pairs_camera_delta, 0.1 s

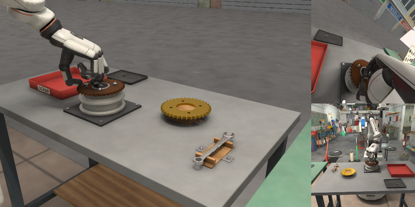R -217 -53 965, 0 91 40, 96 -11 25, 8, tips 25 46 154, 25 88 156, 9 61 105, -14 57 94, -30 55 85. Base. Camera 409, -1 -92 -39

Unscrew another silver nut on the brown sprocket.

position x=-1 y=+0 z=+1 rotation rx=-0.4 ry=+19.9 rz=+8.1 grip=-1 thumb thumb_x=+0 thumb_y=+0 thumb_z=+0 index index_x=+0 index_y=+0 index_z=+0 middle middle_x=+0 middle_y=+0 middle_z=+0 ring ring_x=+0 ring_y=+0 ring_z=+0 little little_x=+0 little_y=+0 little_z=+0 | base forward=+0 left=+0 turn_left=+0.0
